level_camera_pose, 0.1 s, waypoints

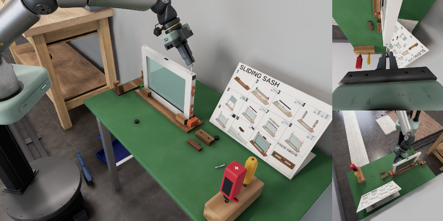R 85 440 821, 48 82 -32, 62 -5 79, 9. Base. Camera 742, 0 63 77, 100 0 0
R521610455548582468562495579009 B500500500

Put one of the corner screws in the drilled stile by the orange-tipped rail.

R521611455547582467560497580006
